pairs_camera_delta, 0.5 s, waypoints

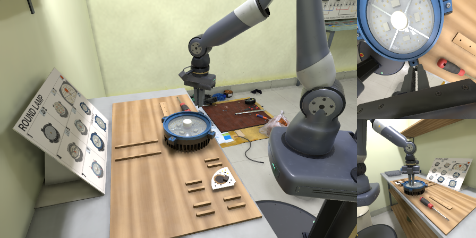R 82 -64 924, 2 85 52, -85 -25 45, 8. Camera 545, -2 -85 -52

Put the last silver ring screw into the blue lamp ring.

position x=+5 y=+9 z=-2 rotation rx=+0.1 ry=+0.9 rz=+0.7 grip=-8
